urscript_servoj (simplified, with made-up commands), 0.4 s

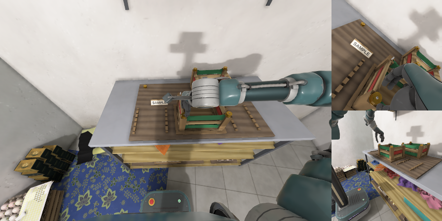R joints 111 51 -111 134 59 -75 87, 456 -121 988, 0 -1 -100, 100 2 0, 37, tips 15 21 125, 24 72 126, 6 73 125, -10 40 65, -21 39 59. Torso joints 674. Base. Camera 130 -28 1392, 63 0 -77, -2 -100 -2
servoj([1.9458, 0.8969, -1.9446, 2.3414, 1.0249, -1.3009, 1.5213])
rq_move(158)
set_thumb([0.015, 0.021, 0.125])
set_index([0.024, 0.072, 0.126])
set_middle([0.006, 0.073, 0.125])
set_ring([-0.010, 0.040, 0.065])
set_little([-0.021, 0.039, 0.059])
set_torso([0.674])
set_base([0.000, 0.000, 0.0000])

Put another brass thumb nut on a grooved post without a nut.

servoj([1.9990, 1.0927, -1.9792, 2.1498, 1.3507, -0.9109, 0.6080])
rq_move(157)
set_thumb([0.015, 0.021, 0.124])
set_ring([-0.010, 0.040, 0.066])
set_little([-0.021, 0.038, 0.059])
set_base([0.000, 0.000, -0.0001])
